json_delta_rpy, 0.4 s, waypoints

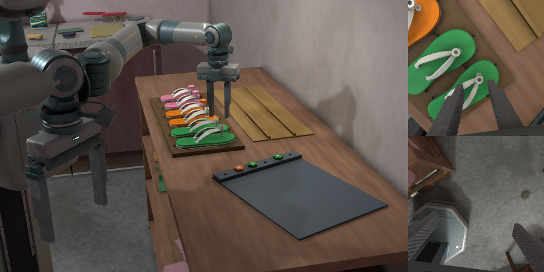R 474 -291 250, 0 0 -100, 0 -100 0, 128. L 279 606 110, 0 0 -100, 98 20 0, 41. Base. Camera 1112 -925 753, -47 80 -38, 87 49 -3

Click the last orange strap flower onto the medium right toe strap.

{"right": {"position": {"x": 0.1, "y": -0.1, "z": -0.1}}, "left": {"position": {"x": 111.1, "y": -126.5, "z": -1.2}, "rotation": {"roll": -0.4, "pitch": -0.2, "yaw": 0.0}}, "base": {"forward": 0.0, "left": -0.1, "turn_left": 0.0}}
